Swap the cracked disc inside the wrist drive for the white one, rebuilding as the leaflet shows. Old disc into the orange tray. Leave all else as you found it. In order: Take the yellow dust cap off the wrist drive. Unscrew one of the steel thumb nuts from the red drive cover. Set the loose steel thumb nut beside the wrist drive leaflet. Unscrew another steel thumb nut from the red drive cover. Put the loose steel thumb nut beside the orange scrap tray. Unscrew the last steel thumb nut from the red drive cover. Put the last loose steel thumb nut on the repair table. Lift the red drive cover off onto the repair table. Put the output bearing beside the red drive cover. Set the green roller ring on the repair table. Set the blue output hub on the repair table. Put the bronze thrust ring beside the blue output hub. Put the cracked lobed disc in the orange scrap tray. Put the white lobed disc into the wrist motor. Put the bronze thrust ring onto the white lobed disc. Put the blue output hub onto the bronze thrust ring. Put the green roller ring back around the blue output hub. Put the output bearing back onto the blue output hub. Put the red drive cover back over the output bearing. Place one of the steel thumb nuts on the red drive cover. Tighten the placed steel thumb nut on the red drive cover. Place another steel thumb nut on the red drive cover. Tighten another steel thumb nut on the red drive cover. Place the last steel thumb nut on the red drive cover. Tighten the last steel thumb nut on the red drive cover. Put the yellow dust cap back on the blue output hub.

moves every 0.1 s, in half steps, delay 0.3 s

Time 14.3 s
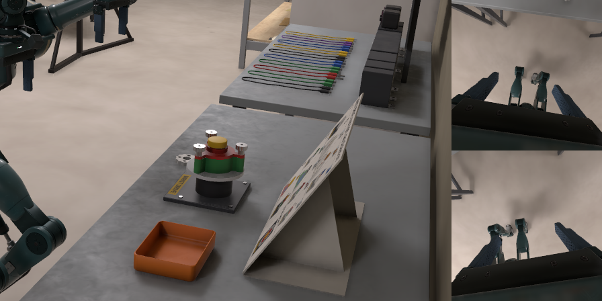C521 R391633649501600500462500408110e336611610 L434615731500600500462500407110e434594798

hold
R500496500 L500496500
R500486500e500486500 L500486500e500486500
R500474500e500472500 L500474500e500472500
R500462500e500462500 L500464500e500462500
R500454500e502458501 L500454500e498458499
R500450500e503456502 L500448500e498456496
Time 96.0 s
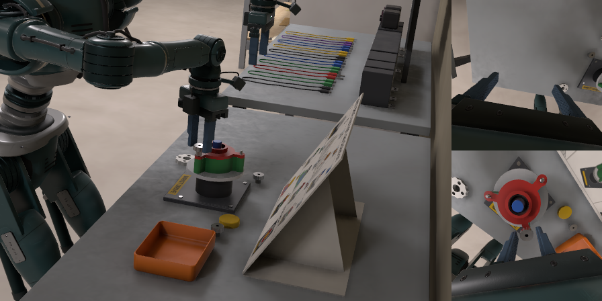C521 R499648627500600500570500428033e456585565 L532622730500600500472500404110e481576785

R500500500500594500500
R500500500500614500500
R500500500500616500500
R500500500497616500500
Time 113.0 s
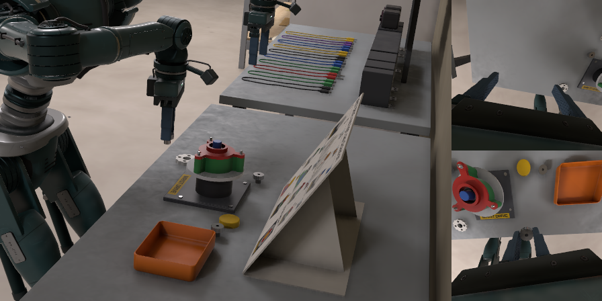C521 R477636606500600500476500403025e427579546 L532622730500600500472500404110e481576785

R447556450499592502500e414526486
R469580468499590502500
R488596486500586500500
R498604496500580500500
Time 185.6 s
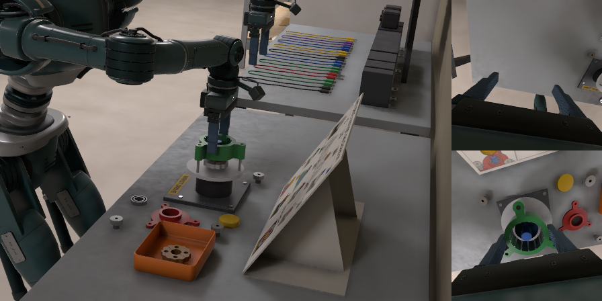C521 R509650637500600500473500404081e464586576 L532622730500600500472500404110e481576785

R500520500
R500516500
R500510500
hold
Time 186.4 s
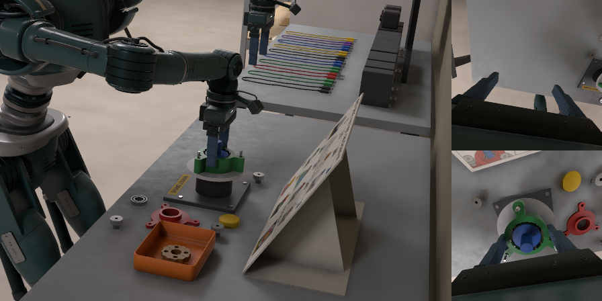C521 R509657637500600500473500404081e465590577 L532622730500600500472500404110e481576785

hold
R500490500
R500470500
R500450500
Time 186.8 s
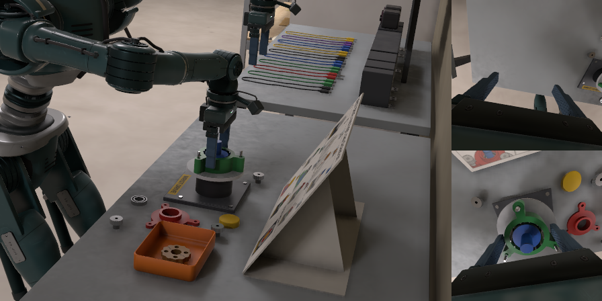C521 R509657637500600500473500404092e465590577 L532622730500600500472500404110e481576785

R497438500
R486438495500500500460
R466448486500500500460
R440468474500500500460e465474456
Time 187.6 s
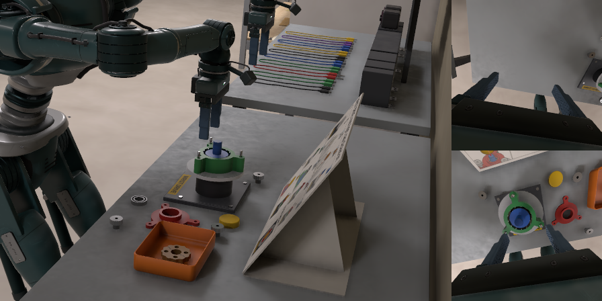C521 R499640633501600500473500404066e457580567 L532622730500600500472500404110e481576785

R406516460
R418540467
R443570477
R469590488e487542491
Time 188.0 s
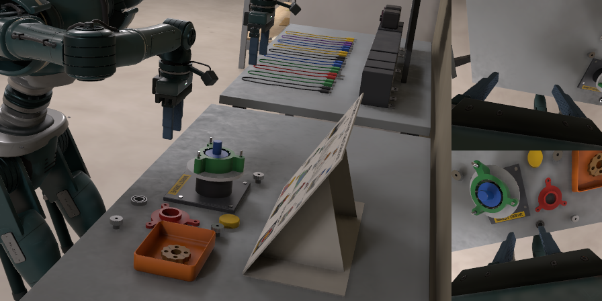C521 R478641624501600500474501403048e443581555 L532622730500600500472500404110e481576785

R487598494e500542500 Le499500502
R497586498
R500564500
R500540500
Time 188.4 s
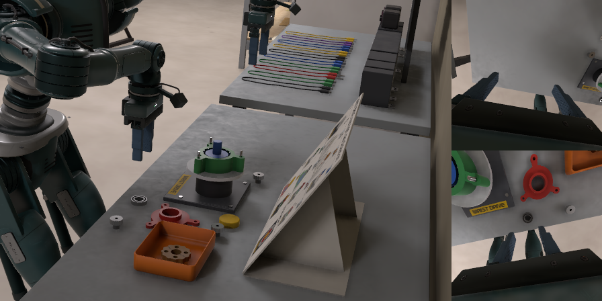C521 R467657620500600500474500403048e439590551 L532622730500600500472500404110e481576785

hold
R500502500
hold
hold
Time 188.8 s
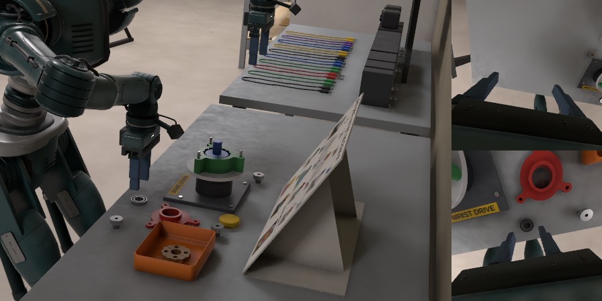C521 R467669620500600500474500403048e440595552 L532622730500600500472500404110e481576785

R500512500
R503526500
R503534500
R500534500
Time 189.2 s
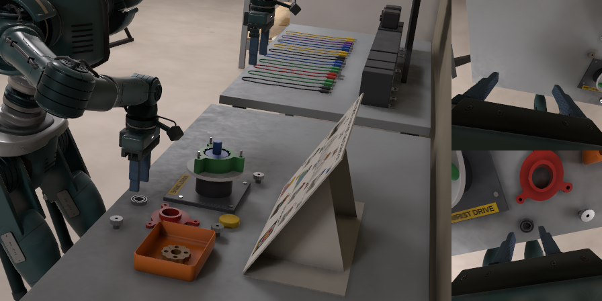C521 R467670620500600500474500403048e440596552 L532622730500600500472500404110e481576785

R500528500
R500520500500502500500
R500512500
hold
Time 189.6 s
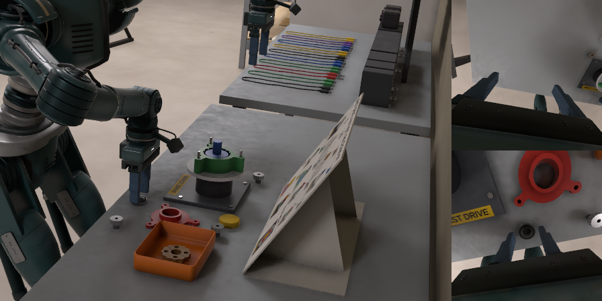C521 R467677620500600500474500403048e440599553 L532622730500600500472500404110e481576785

hold
R500500500500500500479
hold
hold
hold
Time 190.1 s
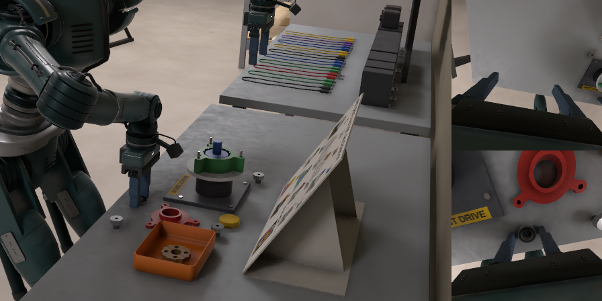C521 R467679620500600500473500404048e440600553 L532622730500600500472500404110e481576785

hold
hold
R500480500
R500456500500500500490
R500430500
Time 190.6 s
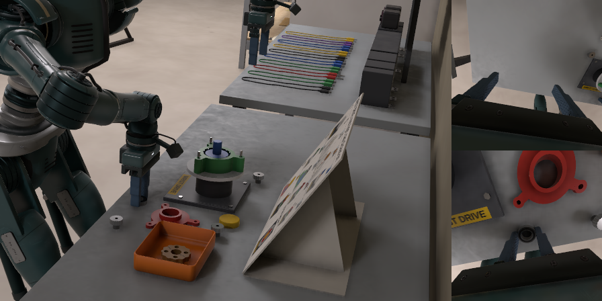C521 R467679620500600500473500404035e440600553 L532622730500600500472500404110e481576785

R500412500
R500400500e496444495
R503398502
R520404509
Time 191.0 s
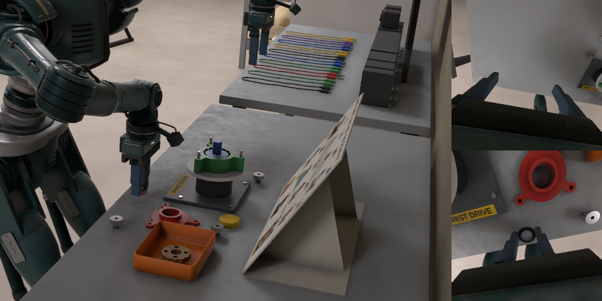C521 R467667620500600500473501404035e439593551 L532622730500600500472500404110e481576785

R539416518
R566444527
R587476537
R596498541
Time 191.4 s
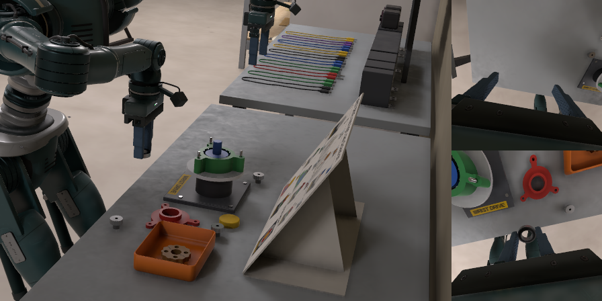C521 R470646621500600500473500404035e441582553 L532622730500600500472500404110e481576785

R598506542e562498558
R594508540
R591508538
R572508529
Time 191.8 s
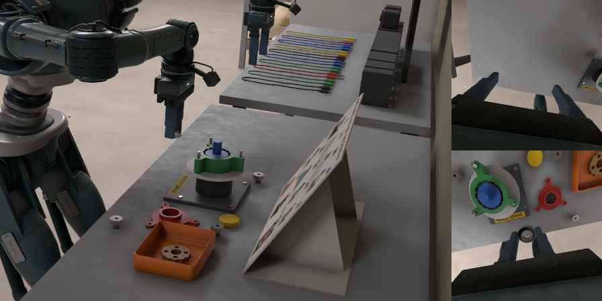C521 R489641629499600500473500404035e455581565 L532622730500600500472500404110e481576785

R551506521
R527504510
hold
hold
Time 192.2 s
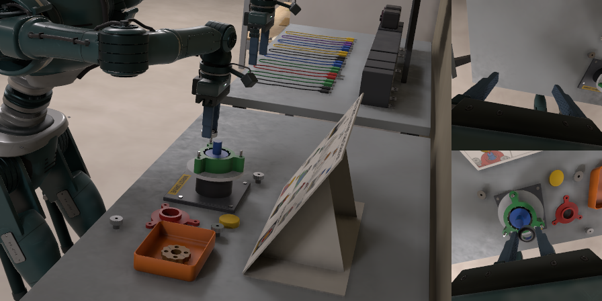C521 R506642636499600500473500404035e464582576 L532622730500600500472500404110e481576785

hold
R498510499
R498520499
R500522500
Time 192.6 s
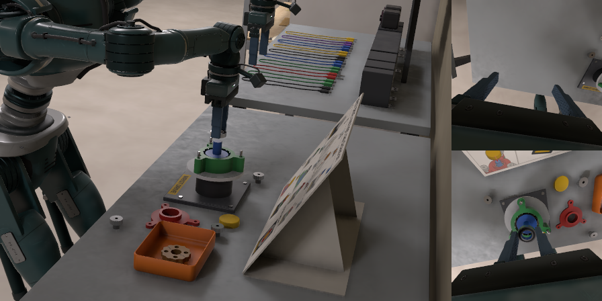C521 R509642637500600500473500404035e464582576 L532622730500600500472500404110e481576785

R500516500
R500508500
hold
hold
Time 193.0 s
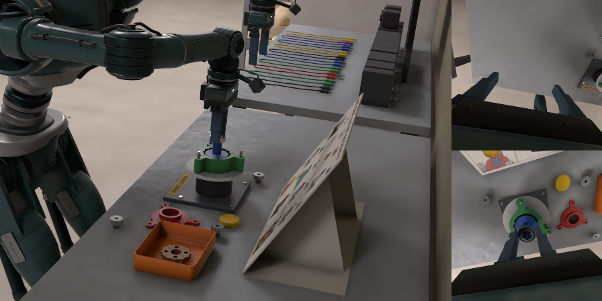C521 R508646637500600500473500404035e464584576 L532622730500600500472500404110e481576785

hold
R500516500
R500530500
R500532500
R500524500
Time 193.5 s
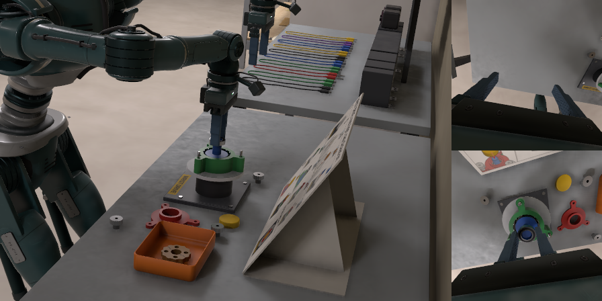C521 R508647637500600500473500404035e464585576 L532622730500600500472500404110e481576785

hold
R500504500
hold
hold
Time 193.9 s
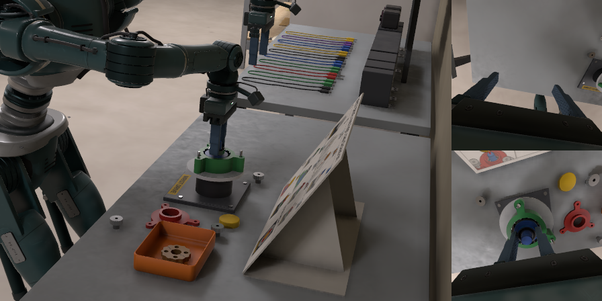C521 R508653637500600500473500404035e464588576 L532622730500600500472500404110e481576785

R500500500500498500514
R500500500500498500505
R500500500500500500500
hold
hold
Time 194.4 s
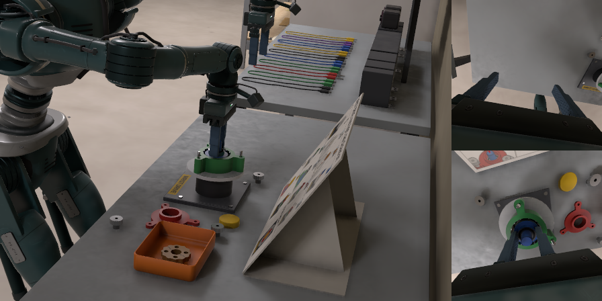C521 R508653637500600500474500403040e464588576 L532622730500600500472500404110e481576785

hold
R500490500
R500470500
R498452496500500500520
R493440490
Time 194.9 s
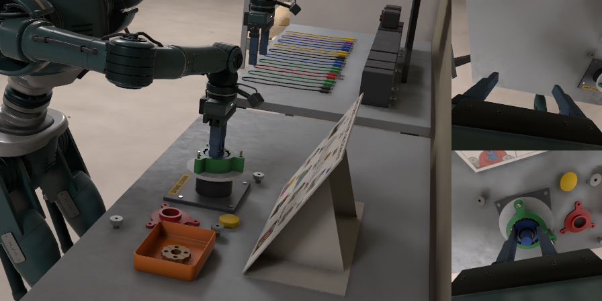C521 R508653637500600500474500404040e464587576 L532622730500600500472500404110e481576785

R480446469
R461472441
R449490420e437490426
R443498411e427496423
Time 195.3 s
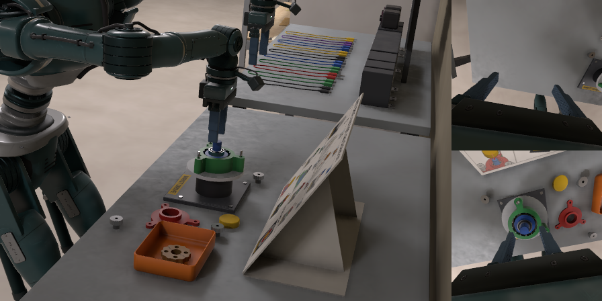C521 R506641634500600500474500404059e462582573 L532622730500600500472500404110e481576785

R440504411e422502430
R440514411e418506437
R450536422
R464566443
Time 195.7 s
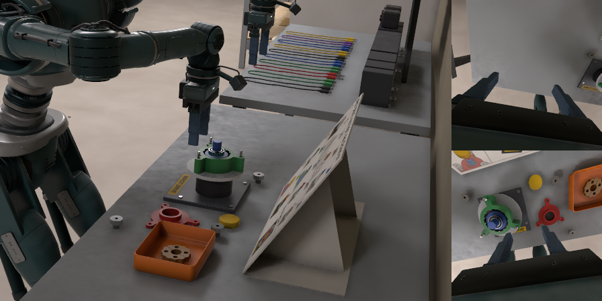C521 R494640615500600500474500404060e446581557 L532622730500600500472500404110e481576785

R477590467
R490598486
R498588496
R500568500
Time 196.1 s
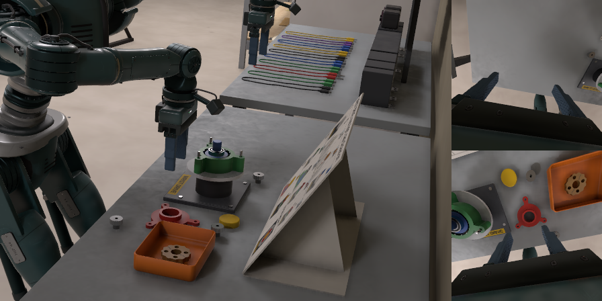C521 R486653602500600500474500404060e434587548 L532622730500600500472500404110e481576785

R502542501
R500518500
hold
hold
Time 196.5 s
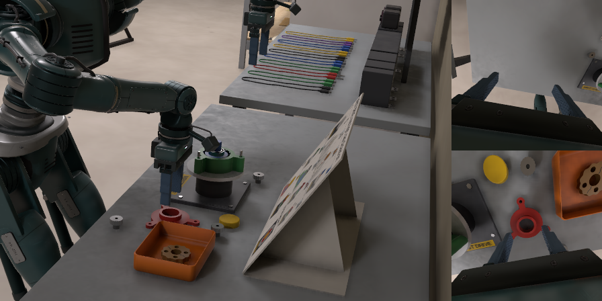C521 R486668602500600500474500403060e435594549 L532622730500600500472500404110e481576785

hold
R503518500
R503536500
R500540500
R500532500
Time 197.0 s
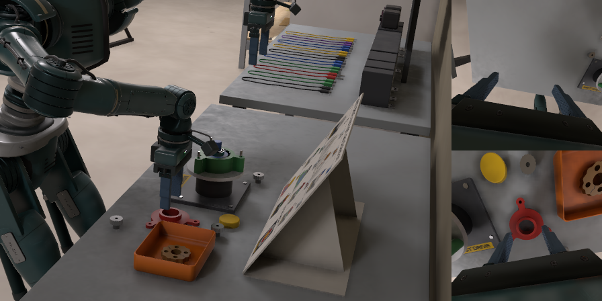C521 R486669602500600500474500403060e435595549 L532622730500600500472500404110e481576785

R500518500
hold
hold
R500500500500500500479
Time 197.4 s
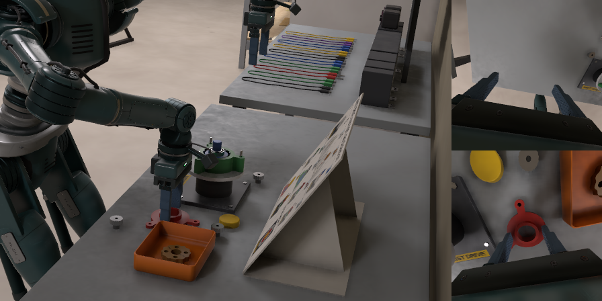C521 R486677602500600500474500403060e436598550 L532622730500600500472500404110e481576785

hold
hold
hold
hold
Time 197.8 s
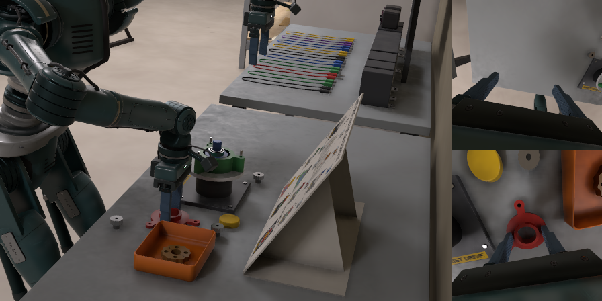C521 R486677602500600500474500403049e436598550 L532622730500600500472500404110e481576785

hold
R500482500e500482497
R500458500e496474495
R500432500
R500414500
